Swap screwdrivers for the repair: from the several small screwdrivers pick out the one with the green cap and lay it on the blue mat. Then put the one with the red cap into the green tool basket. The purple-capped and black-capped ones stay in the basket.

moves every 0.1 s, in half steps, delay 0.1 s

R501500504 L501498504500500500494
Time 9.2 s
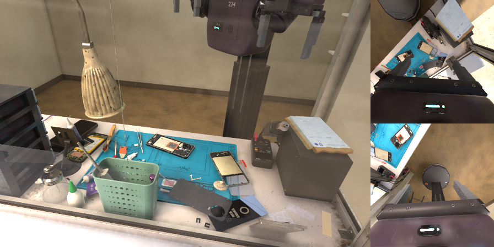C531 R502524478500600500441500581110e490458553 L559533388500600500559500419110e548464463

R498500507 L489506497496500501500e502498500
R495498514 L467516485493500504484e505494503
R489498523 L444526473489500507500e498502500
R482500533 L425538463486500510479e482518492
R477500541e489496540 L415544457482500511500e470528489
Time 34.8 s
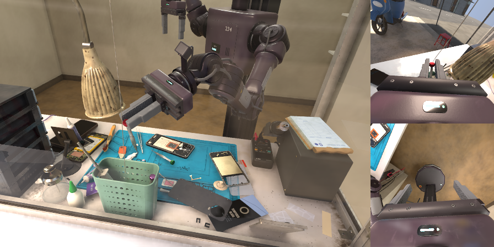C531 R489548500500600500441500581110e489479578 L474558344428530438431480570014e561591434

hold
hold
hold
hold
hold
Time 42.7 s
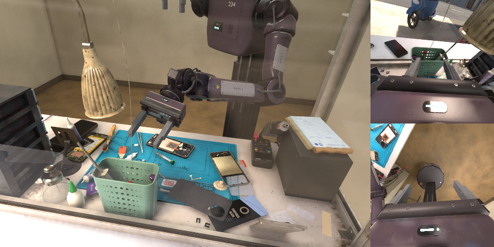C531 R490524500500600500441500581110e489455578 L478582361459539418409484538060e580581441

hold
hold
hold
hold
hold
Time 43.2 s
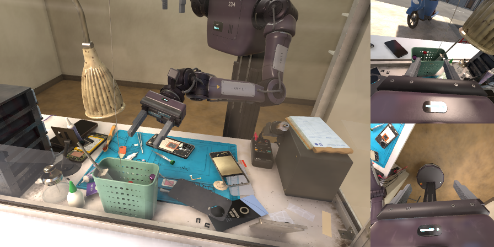C531 R489524500500600500441500581110e489455578 L478582361459539418409484538060e580581441

hold
hold
hold
hold
hold
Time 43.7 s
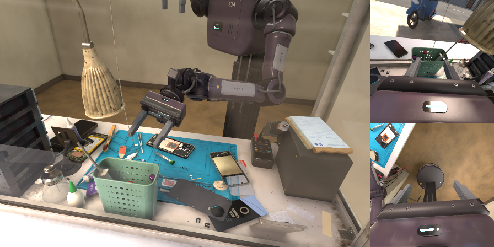C531 R489524500500600500441500581110e489455578 L478582361459539418409484538060e580581441

hold
hold
hold
hold
hold
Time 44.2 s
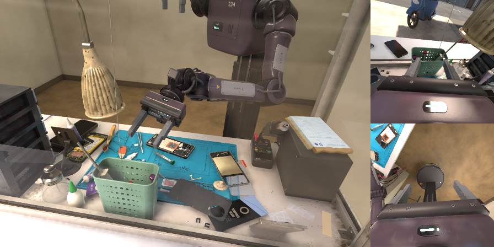C531 R489524500500600500441500581110e489455578 L478582361459539418409484538060e580581441

hold
hold
hold
hold
hold
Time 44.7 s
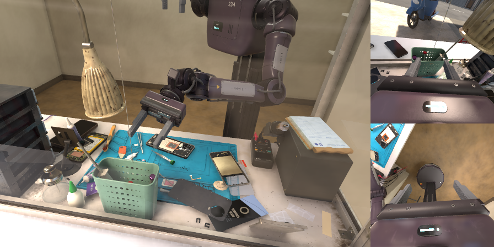C531 R489524500500600500441500581110e489455578 L478582361459539418409484538060e580581441

hold
hold
hold
hold
hold
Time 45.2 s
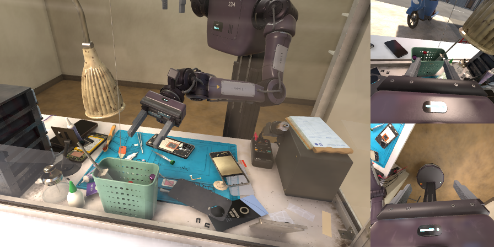C531 R489524500500600500441500581110e489455578 L478582361459539418409484538060e580581441

hold
hold
hold
hold
hold
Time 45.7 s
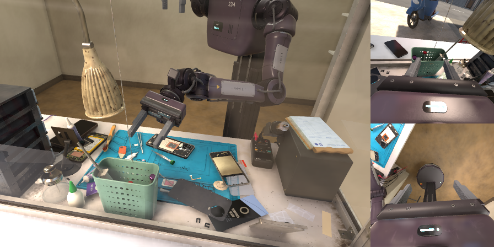C531 R489524500500600500441500581110e489455578 L478582361459539418409484538060e580581441

hold
hold
hold
hold
hold
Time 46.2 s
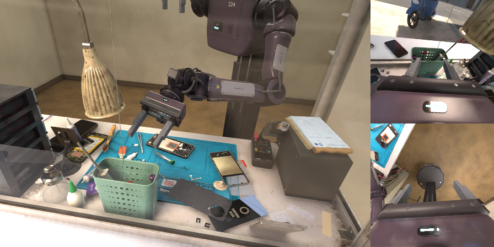C531 R489524500500600500441500581110e489455578 L478582361459539418409484538060e580581441

hold
hold
hold
hold
hold
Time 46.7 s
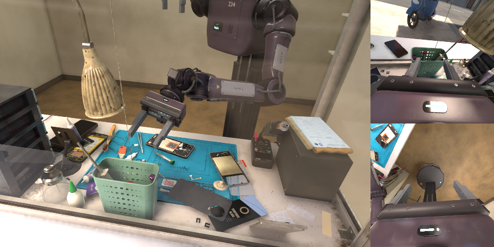C531 R489524500500600500441500581110e489455578 L478582361459539418409484538060e580581441

hold
hold
hold
hold
hold
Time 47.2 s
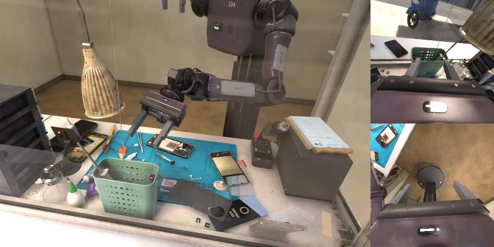C531 R489524500500600500441500581110e489455578 L478582361459539418409484538060e580581441

done
